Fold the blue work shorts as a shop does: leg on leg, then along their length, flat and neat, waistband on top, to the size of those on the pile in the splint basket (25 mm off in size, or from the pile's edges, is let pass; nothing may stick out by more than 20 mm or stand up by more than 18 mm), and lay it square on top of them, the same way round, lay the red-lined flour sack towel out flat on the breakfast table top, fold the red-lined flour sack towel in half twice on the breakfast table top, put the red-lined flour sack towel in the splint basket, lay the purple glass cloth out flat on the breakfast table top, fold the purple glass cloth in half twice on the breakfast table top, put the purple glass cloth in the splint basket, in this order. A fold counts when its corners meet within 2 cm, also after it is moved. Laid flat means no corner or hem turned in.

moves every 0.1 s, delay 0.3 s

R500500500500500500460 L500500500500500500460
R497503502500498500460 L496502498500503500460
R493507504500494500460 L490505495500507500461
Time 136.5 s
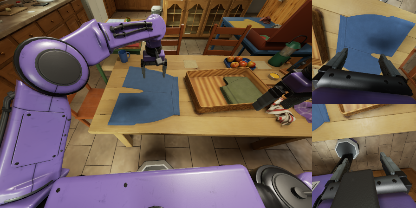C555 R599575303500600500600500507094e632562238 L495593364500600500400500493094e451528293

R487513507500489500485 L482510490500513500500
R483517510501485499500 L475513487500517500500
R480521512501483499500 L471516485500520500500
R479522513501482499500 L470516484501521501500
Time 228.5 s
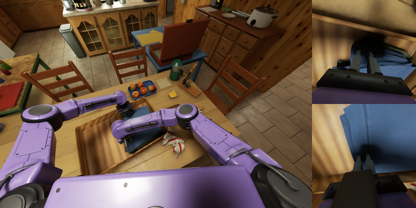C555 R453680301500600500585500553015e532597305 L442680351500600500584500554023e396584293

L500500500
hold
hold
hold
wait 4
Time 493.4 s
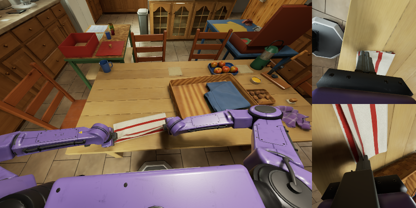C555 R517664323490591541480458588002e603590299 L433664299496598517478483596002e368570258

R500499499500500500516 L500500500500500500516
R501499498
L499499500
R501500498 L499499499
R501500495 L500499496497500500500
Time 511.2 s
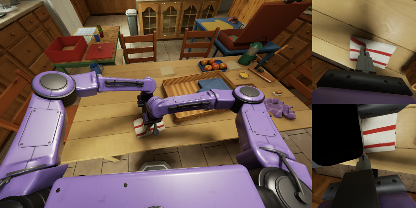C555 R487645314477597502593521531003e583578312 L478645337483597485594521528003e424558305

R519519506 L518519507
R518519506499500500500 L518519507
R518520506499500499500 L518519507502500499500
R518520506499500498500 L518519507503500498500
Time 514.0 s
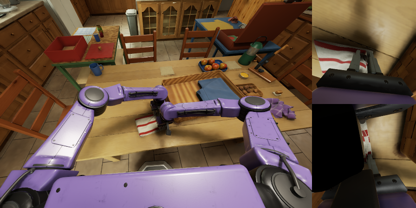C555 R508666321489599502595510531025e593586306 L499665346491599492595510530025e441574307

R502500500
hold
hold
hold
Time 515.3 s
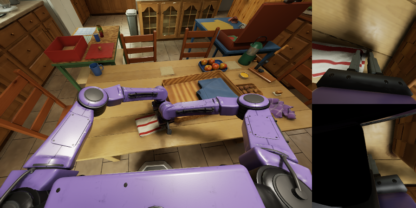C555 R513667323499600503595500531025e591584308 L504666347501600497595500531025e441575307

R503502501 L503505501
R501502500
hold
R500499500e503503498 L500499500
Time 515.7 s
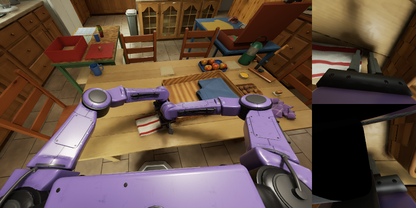C555 R515668323499600504595500531025e592583307 L507668348501600497595500531025e443577307

R501495500 L500495501
R500488500 L500488501
R499482500 L499481500
R494477499499500502500 L495477498500500502500
R491476496499500504500 L491477496499501504500e492486501
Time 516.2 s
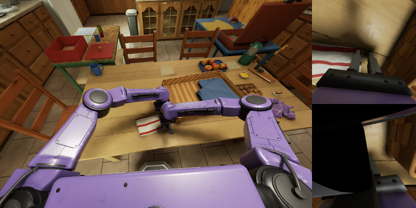C555 R515668323499600503595500531025e593584306 L507668348501600497595500531025e444577307

R491482497 L491484497
hold
hold
L500500500
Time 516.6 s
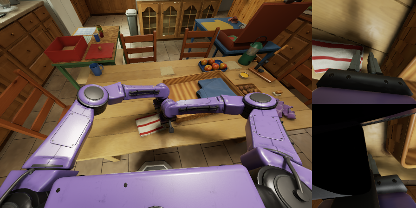C555 R514662323498600503595501531025e594581307 L506662348500600497595501531025e442572307

hold
hold
hold
hold
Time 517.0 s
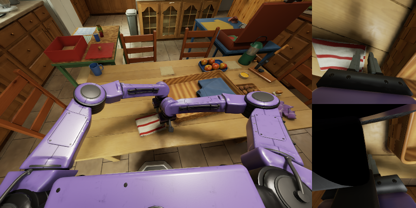C555 R513658322496600503595503531025e594579307 L504659347498600496595503530025e441571307

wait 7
R499505500500500501521 L498505499499500501521
R498511500500500503500 L495510498498500502500
R497516500500500504500 L494516498497500504500
R498517501500500505500 L494517498
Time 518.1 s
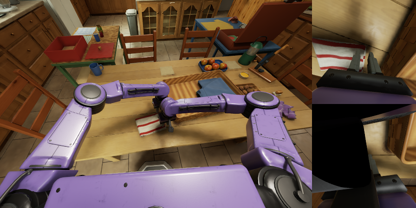C555 R513658322496600503595503531025e594579307 L504659347498600496595503530025e441571307

R498516500e502512496 L497517499498500503500
R500515500e501513496 L498515499
R500512500e499509498 L500511500
R500509500 L499509500
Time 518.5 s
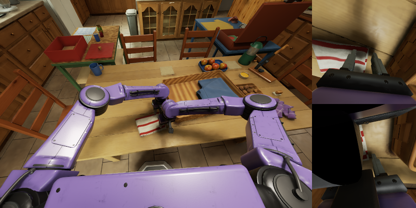C555 R512664322491600502595508531046e595582306 L502664346494600493595508530046e443573307

R499506500 L500506500
R499504500 L500505500
R500503500
hold
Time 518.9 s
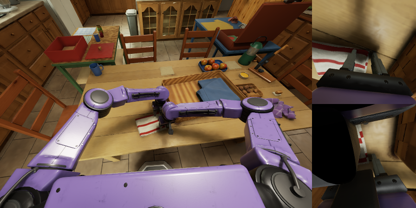C555 R512668322490599502595509531046e595586305 L502668346493599492595509530046e445577307

L500502500500500500500
hold
hold
R498501499500500500492 L498502499500500500492
R495501499 L495503498
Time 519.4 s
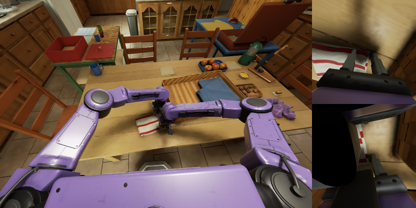C555 R512669323490599502595509531046e595586306 L502669347493599493595509530045e445577307

R493501498500500500492 L493502498500500500492
R492502498 L490502497
R493502498500500500492 L490502497499500501492
R493502498 L491502497
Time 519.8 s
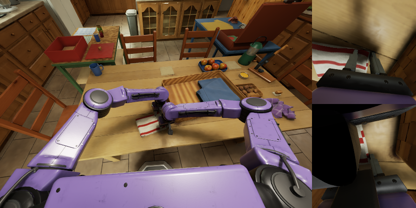C555 R511669322490599502595509531038e594586306 L502669347494600493595508530038e444577307

R494502498500500500492 L493502499499500501492
R495502498 L494502499
R497503499500500499494 L496502500500500500494
R499503499
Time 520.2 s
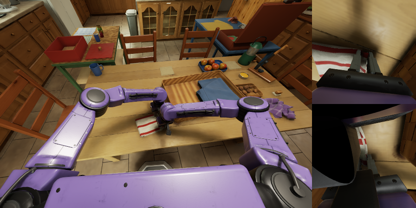C555 R509669322490599502595509531022e592586307 L499669346494600493595508530022e442576307

R500503500500500499496 L499502501500500500496
hold
R501503500500500500496 L499503501500500500496
hold
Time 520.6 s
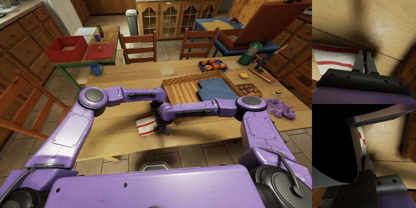C555 R507669322490599503595509531011e591586307 L498669345493600493595509530011e440575308

R500503499499500500497
hold
L499503501500500500497
R500502500 L499502500
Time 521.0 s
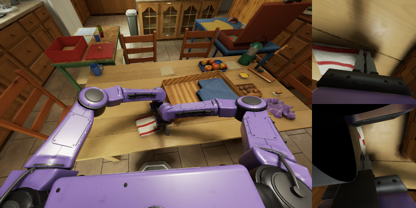C555 R507669322490599503595509531006e591586307 L498669345493599492595509530008e440575308

R500497499499500501500 L499497500499500502500
R499491499499499503500e508500496 L498491500499500504497
R498483499499499505500 L497483500498500505500e505493501
R496477498499499506500 L496476499498500506497e501489500
R493474497499500506500 L493473498498500505500
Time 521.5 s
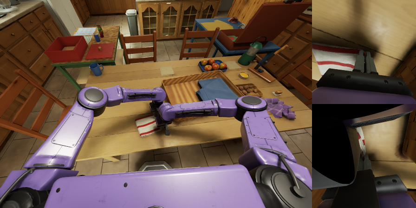C555 R507669321490599502595509530005e591586307 L498669345493599492595509530008e440575307

R489474497499500505500 L489474497498500505500
R487476496500500504500 L487475497498500504500
R487476496500500503500 L487476496497500503500
R487477496 L487477496498500501500
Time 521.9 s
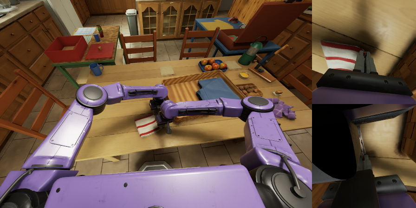C555 R506661321483599501594516531005e594585306 L496662345487599490594516529008e441572307

R487477495501500500500e492491506 L487477496499500499500
R485478495 L486478495499500498500
R485479495502500498500 L485479495499500498500
R487483496 L487483496
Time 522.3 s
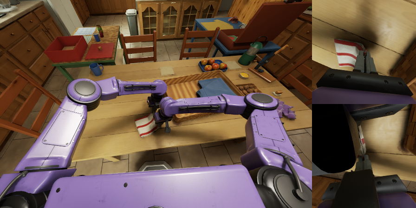C555 R502653319479598501593520531005e594581307 L492653343483598487594520529008e438565307

R491488497 L490488497500500499500
R495494498
hold
hold
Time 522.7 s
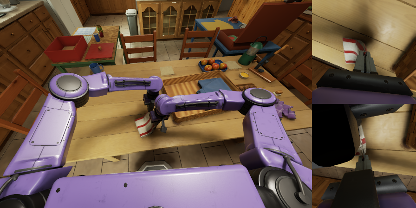C555 R497645318481598503593517531005e590577309 L487646342485598487594518528008e431559306

hold
R496495499501500499500 L496495499500500499500
R492489498501500498500 L493489498500500498500
R487481497501500496500e482487508 L488481497501499496500e477491495
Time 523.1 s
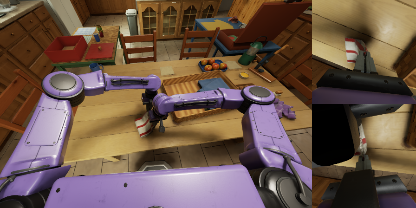C555 R495644317481598503593517531005e588576310 L486644341486598487594517529008e429558306

R485477495501501495500e477484509 L486478496501499495500
R484475495502501494500e476482508 L484475495502499494500
R484475494502500494500 L484474495502499495500
R486474494502498495500 L483474493502498495500
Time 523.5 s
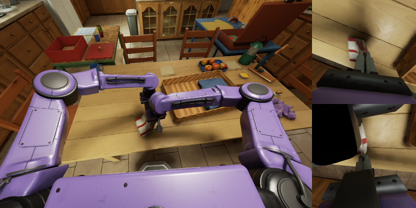C555 R493641317483598503594515531005e585573311 L484641341488598487595515529008e425556305

R487474493502497495500 L484475492501497496500
R488475492501495496500 L484475491501495496500
R489475491501494496500e482481501 L484475490501493496500
R490476490501493496500e485485501 L484476488501492496500
